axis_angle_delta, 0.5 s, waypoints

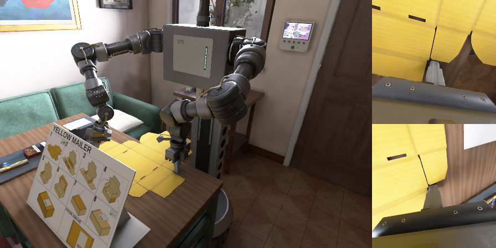R 547 -248 15, 45 -1 -90, 90 -1 45, 0. L 385 125 12, 1 0 -100, -100 2 -1, 0. Base. Camera 997 585 629, -73 -51 -46, -58 81 4

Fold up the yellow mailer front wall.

right position: -0.9 2.3 -0.2; rotation: 0.13 0.82 0.56 0.7
left position: -0.5 1.7 -0.3; rotation: -0.13 0.88 0.45 0.1; gripper: 0.0
base: 0.0 0.0 0.0
